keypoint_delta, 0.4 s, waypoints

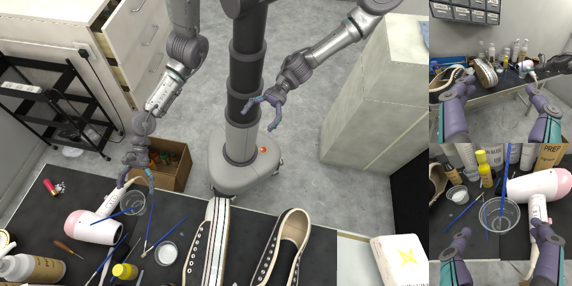R -240 616 233, -17 60 -79, -98 0 21, 76, tips 0 -44 96, 8 43 96, -8 43 97. L 77 492 353, -63 14 -77, -77 0 63, 64, tips 0 38 96, 8 -37 97, -8 -37 97. Camera 689, -5 86 51, 100 5 0

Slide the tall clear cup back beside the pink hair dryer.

R510467543i500500500m500500500 L500500500497500503504500497t500500500i500500500m500500500
